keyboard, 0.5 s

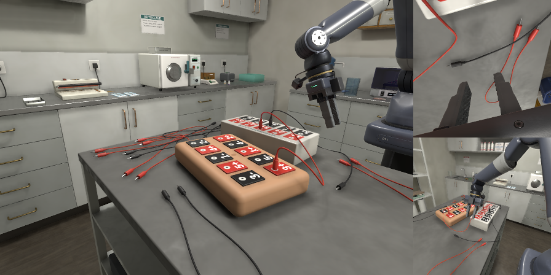R 351 172 621, 29 91 -31, 72 1 69, 34. Base. Camera 1170, 1 34 94, 100 -2 0

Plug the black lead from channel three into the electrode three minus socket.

> d13 f11 s30 k7 e19 l5
